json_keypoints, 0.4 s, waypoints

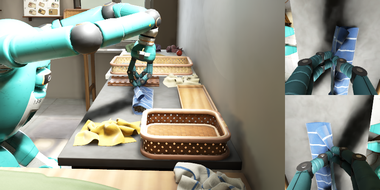R 539 -88 101, -21 0 -98, -98 0 21, 0, tips 0 -8 146, 12 5 147, -12 5 147. L 540 59 100, -20 0 -98, 98 -1 -20, 0, tips 0 7 147, 12 -8 148, -12 -6 147. Base. Camera 609 -1269 391, -4 96 -27, 100 4 0
{"right": {"points": [563.8, -87.7, 218.2, 548.7, -87.8, 98.8, 529.1, -87.7, 102.9], "thumb": [0.0, -7.6, 146.2], "index": [11.5, 5.1, 146.8], "middle": [-11.5, 5.0, 146.8]}, "left": {"points": [564.0, 58.8, 217.6, 549.5, 58.6, 98.1, 529.9, 58.9, 102.1], "thumb": [0.0, 6.8, 146.9], "index": [11.5, -7.8, 147.5], "middle": [-11.5, -6.4, 147.3]}, "base": [0.0, 0.0, 0.000]}

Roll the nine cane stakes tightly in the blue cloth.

{"right": {"points": [565.0, -87.8, 223.7, 549.9, -87.9, 104.2, 530.3, -87.9, 108.3], "thumb": [0.0, 12.1, 135.6], "index": [11.5, -9.3, 139.3], "middle": [-11.5, -8.7, 139.4]}, "left": {"points": [565.2, 59.7, 221.5, 551.1, 59.7, 101.9, 531.0, 60.0, 106.0], "thumb": [0.0, -15.1, 135.1], "index": [11.5, 7.8, 140.1], "middle": [-11.5, 9.5, 139.5]}, "base": [0.0, 0.1, 0.000]}
